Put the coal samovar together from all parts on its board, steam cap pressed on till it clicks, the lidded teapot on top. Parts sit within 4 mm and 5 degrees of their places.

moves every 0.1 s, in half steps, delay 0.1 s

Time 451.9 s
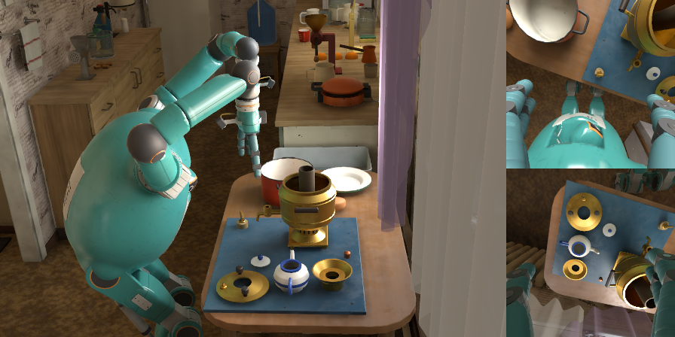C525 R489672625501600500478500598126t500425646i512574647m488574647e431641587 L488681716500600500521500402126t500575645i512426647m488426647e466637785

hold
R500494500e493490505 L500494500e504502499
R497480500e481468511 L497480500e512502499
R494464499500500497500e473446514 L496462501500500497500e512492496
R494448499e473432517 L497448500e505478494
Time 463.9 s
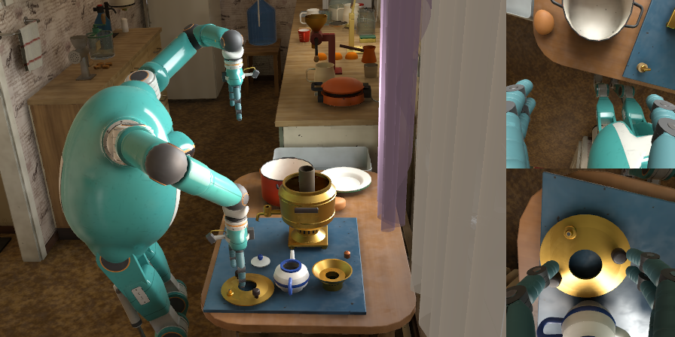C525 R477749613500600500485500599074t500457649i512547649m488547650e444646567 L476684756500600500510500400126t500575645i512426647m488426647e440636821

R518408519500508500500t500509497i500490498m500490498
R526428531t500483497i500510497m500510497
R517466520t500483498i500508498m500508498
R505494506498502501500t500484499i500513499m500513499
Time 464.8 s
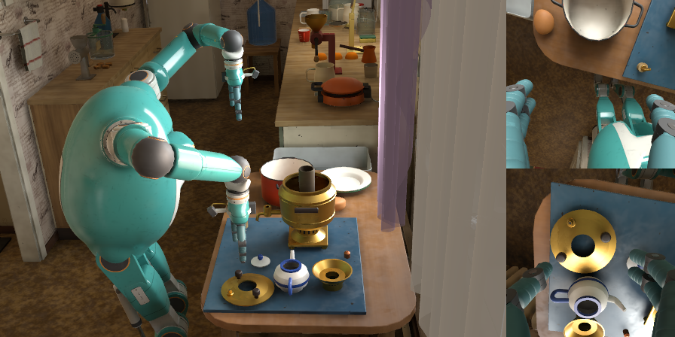C525 R480732616500600499489501599090t500446646i512553647m488553647e437641565 L476684756500600500510500400126t500575645i512426647m488426647e439635821

R504524492500484500500t500487500i500513500m500513500
R507540489500476500500t500483500i500516500m500516500
R508550488502468499500t500488500i500514500m500515499
R510554487502464499500t500494500i500510499m500510499
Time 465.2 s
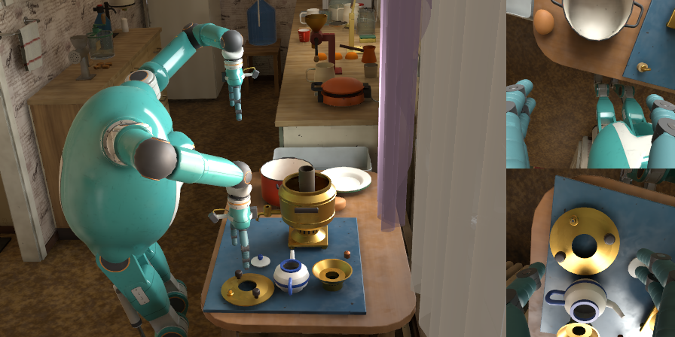C525 R481737615500600499479501598113t500434646i512564647m488564647e439642566 L476684756500600500510500400126t500575645i512426647m488426647e439635821

R508552485502466499500t500495500
R505542488500472500500i500502500
R504528492500480500500
R503514497
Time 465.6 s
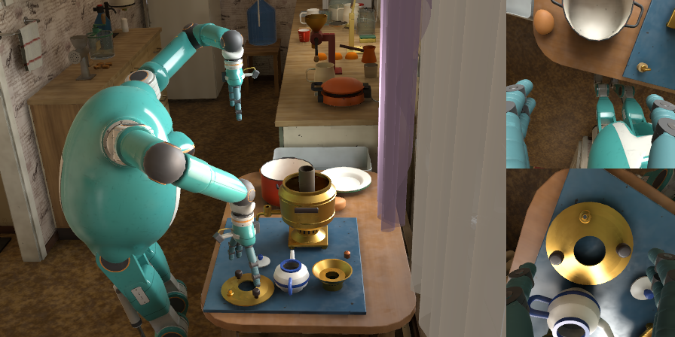C525 R483748612500600500456500590126t500425646i512574646m488575646e444645567 L476684756500600500510500400126t500575645i512426647m488426647e439635821

hold
hold
hold
R502516499
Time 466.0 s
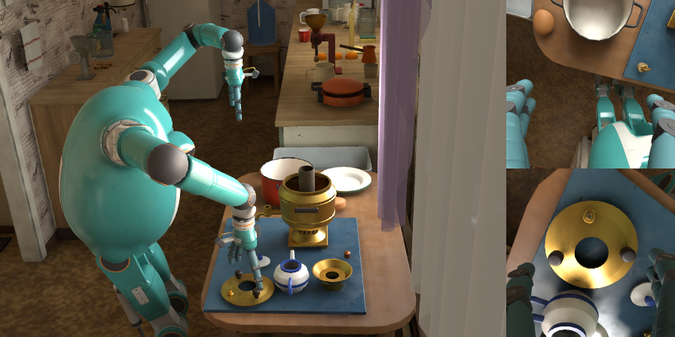C525 R483750612500600500452500588126t500425646i512574647m488575646e445646567 L476684756500600500510500400126t500575645i512426647m488426647e439635821

R502534499
R500542500500498500500
R498536501e519514507
R499522498e512506505
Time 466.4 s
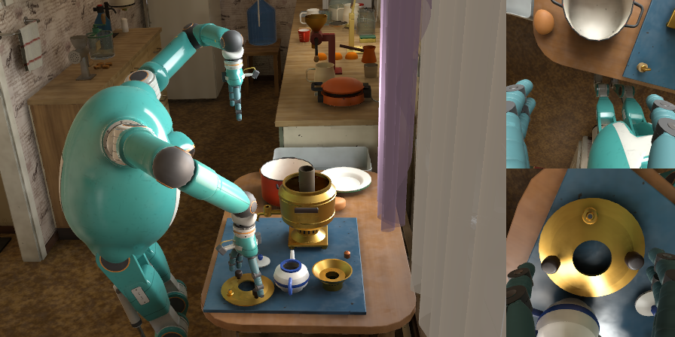C525 R483756612500600500452500588126t500425646i512574647m488575646e448648568 L476684756500600500510500400126t500575645i512426647m488426647e439635821

Re505498503
hold
R501498502t500504499i500496500m500495500
Rt500512499i500488500m500487500
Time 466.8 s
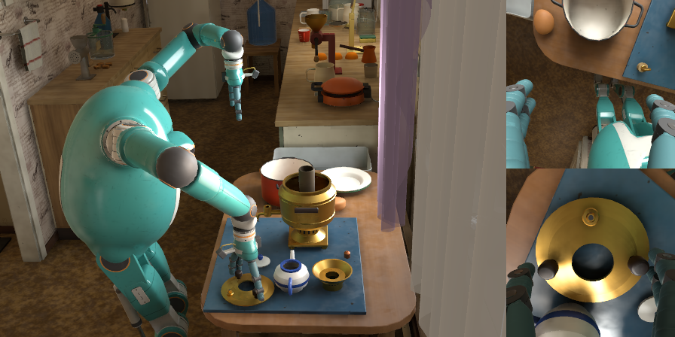C525 R484758611500600500452500588126t500425646i512574647m488574646e449649569 L476684756500600500510500400126t500575645i512426647m488426647e439635821

Rm500488500
Rt500510500i500490500
Rt500503502i500499501m500498501
Rt500513505i500492503m500490503
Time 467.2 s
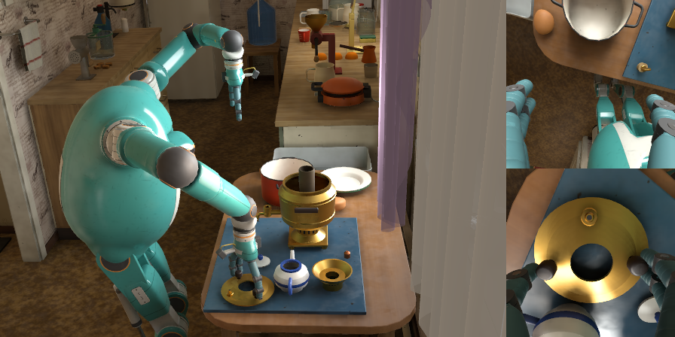C525 R483758611500600500452500588116t500432645i512565646m488565646e450649569 L476684756500600500510500400126t500575645i512426647m488426647e439635821

Rt500524505i500483504m500482504
Rt500526504i500480504m500479504
Rt500527502i500479502m500478502
Rm500478502
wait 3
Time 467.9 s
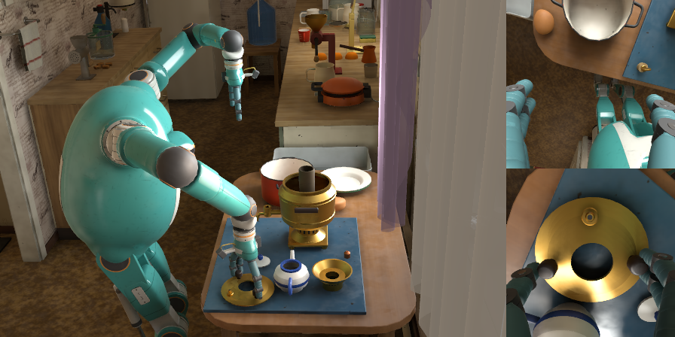C525 R483758611500600500452501588114t500434646i512564647m488564647e449649569 L476684756500600500510500400126t500575645i512426647m488426647e439635821

R490486498
R482470494501502502500
R477452485500504500500
R476436478500508500500
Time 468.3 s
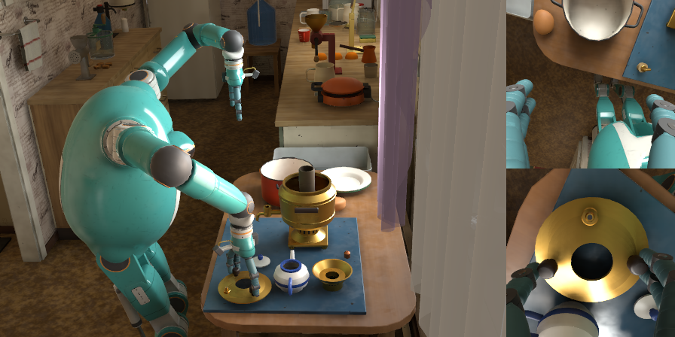C525 R481754610500600500453500588114t500434646i512564647m488564647e446648567 L476684756500600500510500400126t500575645i512426647m488426647e439635821

R488420486500512500500
R503410503500516500500
R522412526500516500500
R537418544498516501500
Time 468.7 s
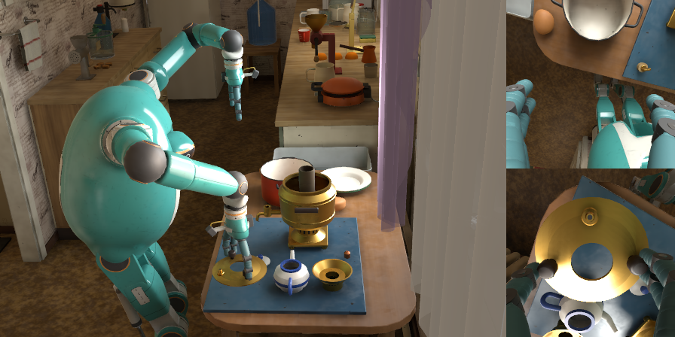C525 R479737609500600500461500592113t500434646i512564647m488564647e433642563 L476684756500600500510500400126t500575645i512426647m488426647e439635821

R546426558500514503500
R549428561501514502500
R550432563500514500500e560476531
R551434564500514500500e562470540
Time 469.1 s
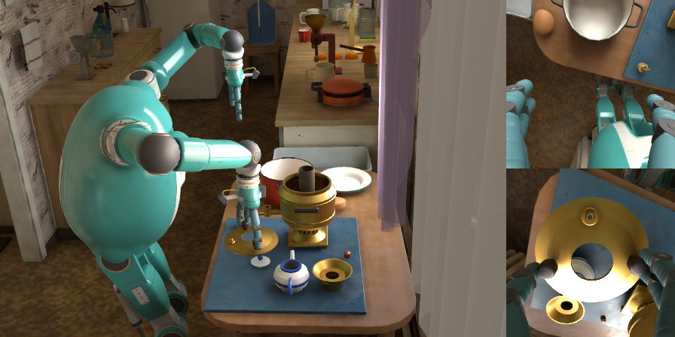C525 R488721621500600500471499596113t500434646i512564647m488564647e441639567 L476684756500600500510500400126t500575645i512426647m488426647e439635821

R551434564500514500500e560472544
R551436564498514501500
R551436564500512500500
R550436565500512500500
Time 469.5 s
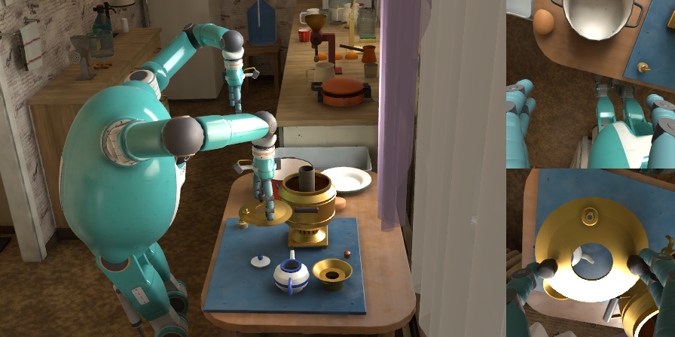C525 R499707635499600500481500598113t500434646i512564647m488564647e454634576 L476684756500600500510500400126t500575645i512426647m488426647e439635821

R551440567500514500500
R555444569500514500500
R558452572500514500500
R559458576499514498500
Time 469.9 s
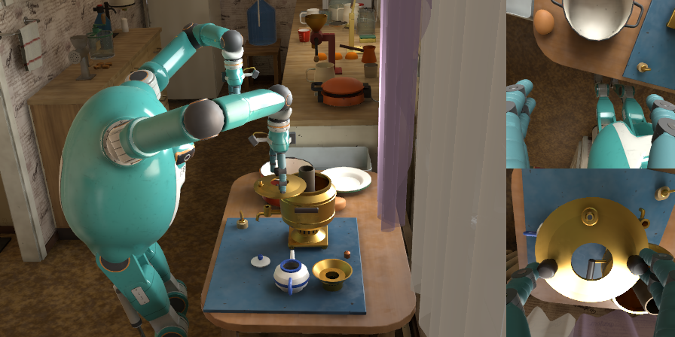C525 R510694650499600500492500600113t500434646i512564647m488564647e465629588 L476684756500600500510500400126t500575645i512426647m488426647e439635821

R560470578499514498500
R561482579502516499500
R559500576502514499500
R555514569500512500500e538510580
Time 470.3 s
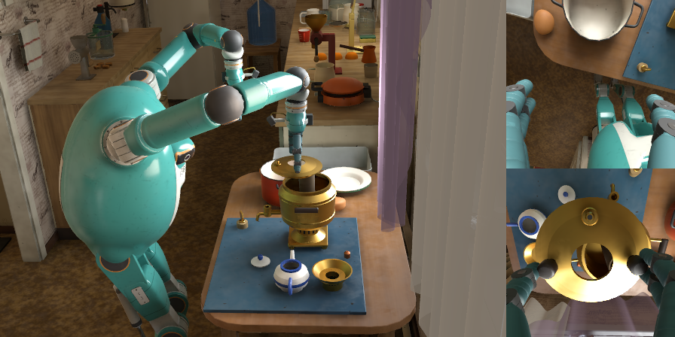C525 R523689667499600500503500600113t500434646i512564647m488564647e476627606 L476684756500600500510500400126t500575645i512426647m488426647e439635821

R542520553500510500500e528510565
R528518537
R514508517500504497500
hold
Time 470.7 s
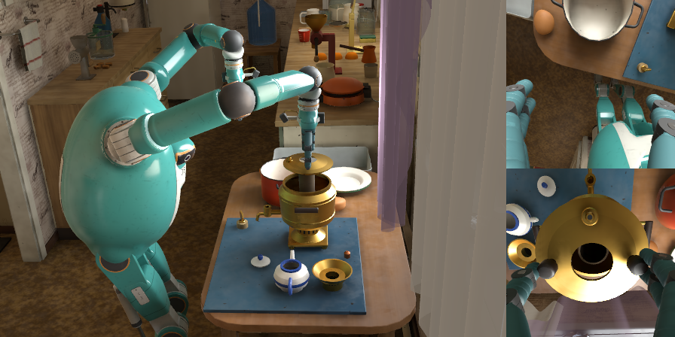C525 R531692677498600500509500600113t500434646i512564647m488564647e483629620 L476684756500600500510500400126t500575645i512426647m488426647e439635821

hold
hold
R493506501
R488514502
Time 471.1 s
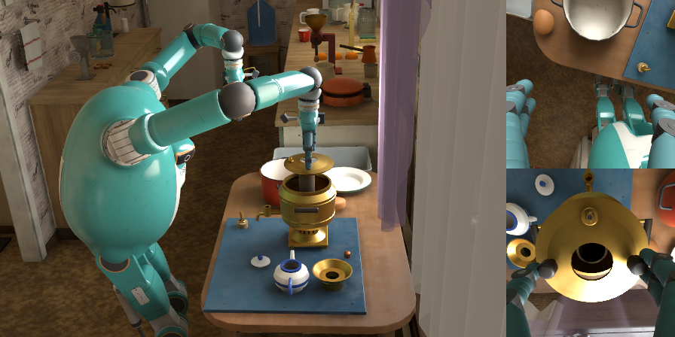C525 R531693677499600500510500600113t500434646i512564647m488564647e483629621 L476684756500600500510500400126t500575645i512426647m488426647e439635821

R490524501
R496532501
R497538500
R500540500
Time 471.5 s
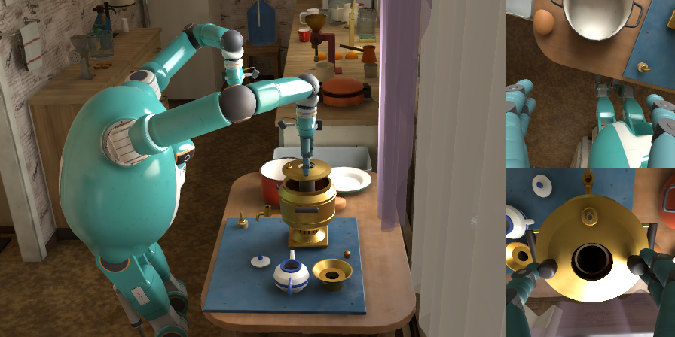C525 R530699677499600500510500600113t500434646i512564647m488564647e484631620 L476684756500600500510500400126t500575645i512426647m488426647e439635821

R500538500
R498534501
R498524501
R499516498
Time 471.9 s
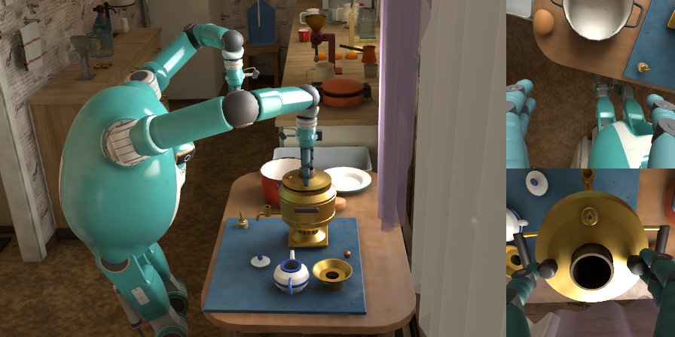C525 R530707677499600500510500600113t500434646i512564647m488564647e485635620 L476684756500600500510500400126t500575645i512426647m488426647e439635821

hold
R500502500
R500502500
hold
Rt500520503i500485503m500484503
Rt500507501i500495501m500495501
R500500500t500499500i500501500m500501500
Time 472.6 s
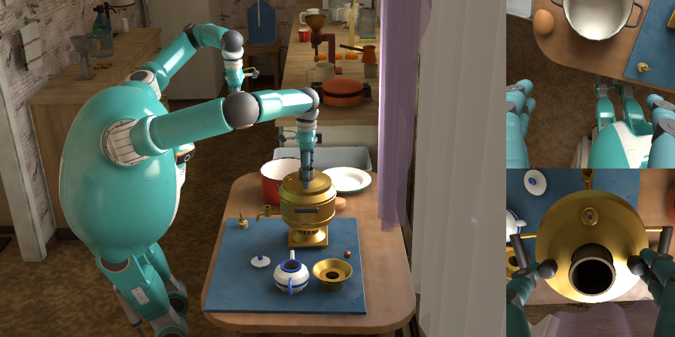C525 R530708677499600500510500600115t500433646i512565647m488565647e485636619 L476684756500600500510500400126t500575645i512426647m488426647e439635821

R500498500t500498500i500502500m500502500
Rt500497500i500503500m500503500
Rt500497500i500504500m500504500
Rt500495500i500506500m500506500
Ri500504500m500504500
hold
R500498500
R502482499
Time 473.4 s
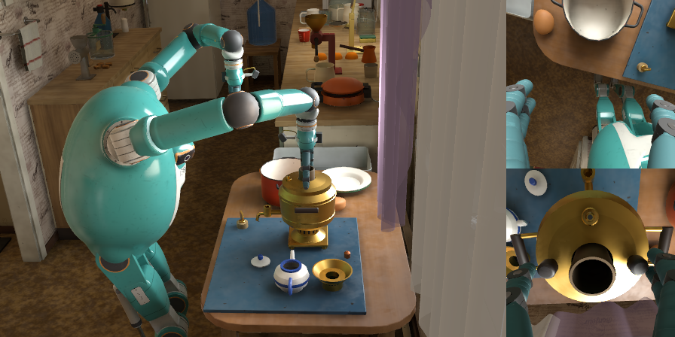C525 R530708677499600500510500600126t500426646i512573647m488573646e485635620 L476684756500600500510500400126t500575645i512426647m488426647e439635821

R506462495500498500500t500504500i500496500m500495500
R525452477500492500500t500512500i500488500m500487500
R545454454500486500500m500488500
R561468436500482500500t500510500i500490500m500488500
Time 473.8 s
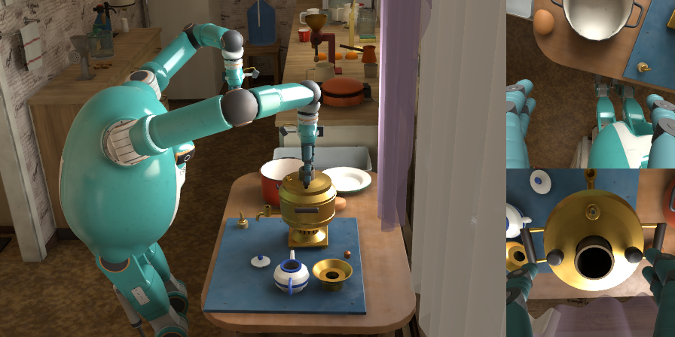C525 R532701675499600500507500600120t500431646i512567647m488567647e484633619 L476684756500600500510500400126t500575645i512426647m488426647e439635821

R567488428500480500500t500507500i500490500m500488500
R569518429500478500500t500506500i500489500m500488500
R564542436499476498500t500506499i500490499m500488500
R558560441499478498500t500507499i500489499m500488500
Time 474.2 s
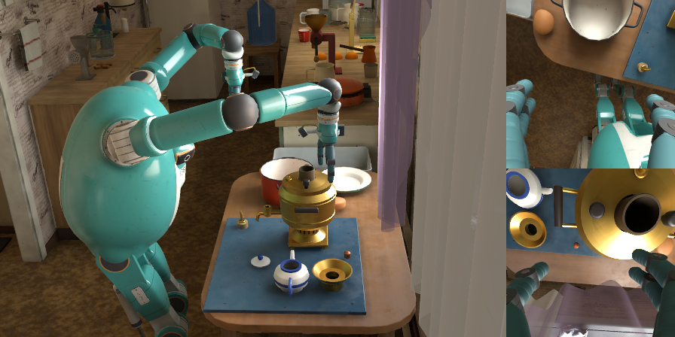C525 R545698661499600501493499600094t500442646i512554647m488551647e485637618 L476684756500600500510500400126t500575645i512426647m488426647e439635821

R553570445499478498500t500507500i500489500m500488500
R547580450499478498500t500508500i500488500m500488500
R541584458499478498500t500509500i500488500m500488500
R533590467499478498500t500509500i500488500m500489500
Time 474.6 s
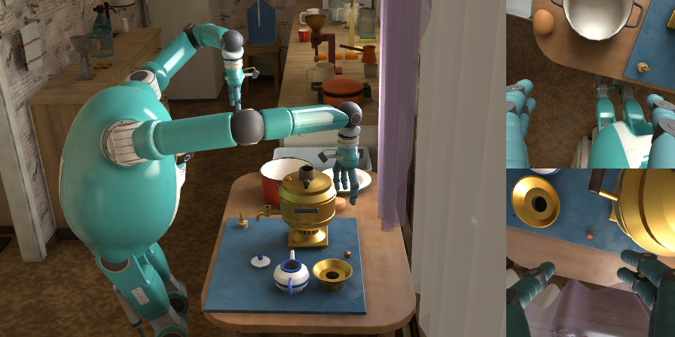C525 R557713649499600500476500597072t500450646i512541647m488537647e489649621 L476684756500600500510500400126t500575645i512426647m488426647e439635821

R523596475499478498500t500509500i500489500m500495500
R513600487502478499500t500511500i500495500m500495500
R502602499502476499500t500512500i500496500
R492598509499478498500t500505500i500499500m500499500
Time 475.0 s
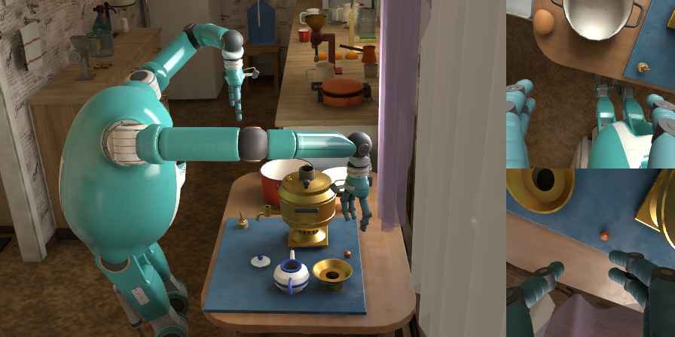C525 R563733644499600500461499592050t500462646i512528647m488528647e491664627 L476684756500600500510500400126t500575645i512426647m488426647e439635821

R486588514499482498500t500505499i500493499m500494499
R486568514502486499500t500503500i500499500m500499500
R489546512502490499500t500507499i500496499m500496499
R494522508t500515496i500490497m500491497
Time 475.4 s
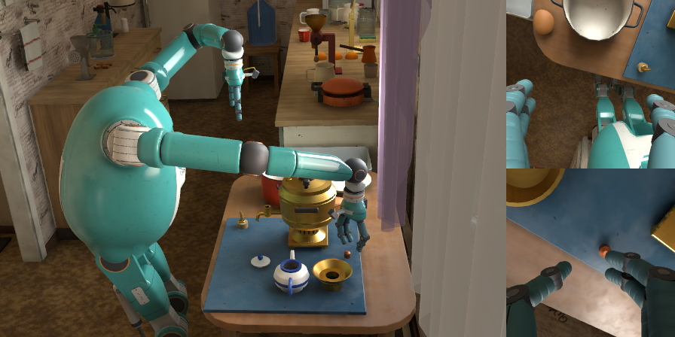C525 R560752646500600500448500586038t500470645i512524646m488524646e491674628 L476684756500600500510500400126t500575645i512426647m488426647e439635821

Rt500501500i500502500m500502500
Rt500497501
hold
R498504501t500502501i500498501m500499501
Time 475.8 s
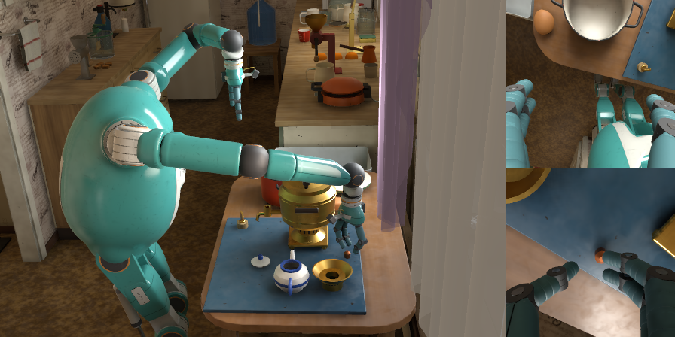C525 R560755647500600500446500584031t500475645i512523646m488523646e490675628 L476684756500600500510500400126t500575645i512426647m488426647e439635821

R494514508t500502500i500498500m500498500
R489526517t500502500i500498500m500498500
R490532513498498501500t500502500i500499500m500498500
R495532507t500506498i500496499m500495499
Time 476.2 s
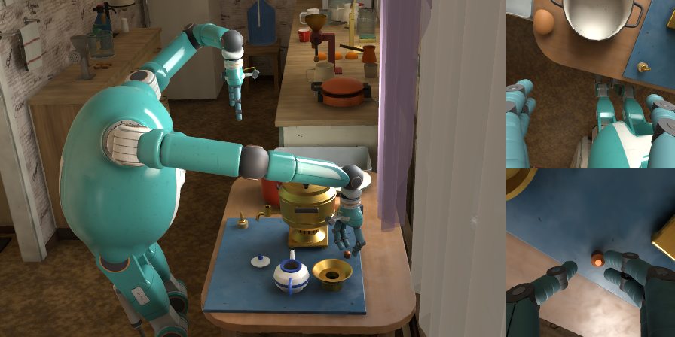C525 R558758649500600500447500585031t500476645i512523646m488523646e490676628 L476684756500600500510500400126t500575645i512426647m488426647e439635821

R498520501500500500500t500501500i500499500m500499500
R500508500t500505499i500496499m500496499
Rt500498501i500500501m500501501
Rt500502501i500498501m500497501
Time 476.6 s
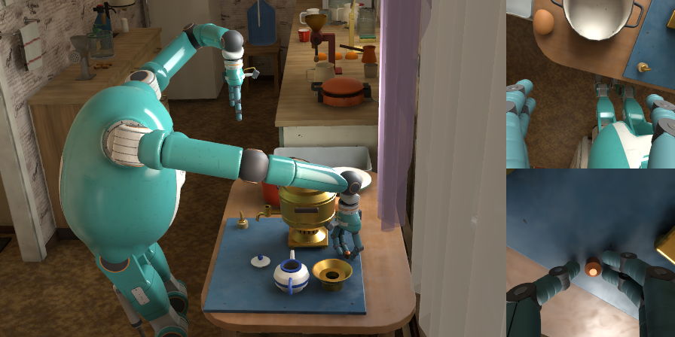C525 R558762650500600500446500584025t500479645i512521646m488520646e490680631 L476684756500600500510500400126t500575645i512426647m488426647e439635821

Rt500503501i500497501m500497501
Ri500495500m500495500
Rt500505500i500495500m500494500
Rt500505500i500495500m500494500
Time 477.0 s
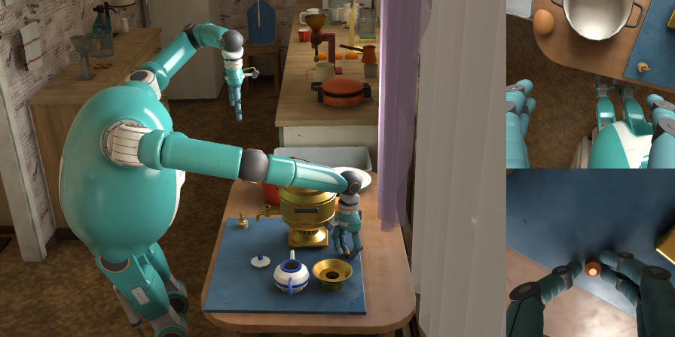C525 R558762650500600500446500584019t500482645i512518647m488518647e490680631 L476684756500600500510500400126t500575645i512426647m488426647e439635821

Rt500505500i500495500m500494500
Rt500501500i500495500m500494499
Rt500501500i500499500m500497499
Rt500506498i500497498m500495498
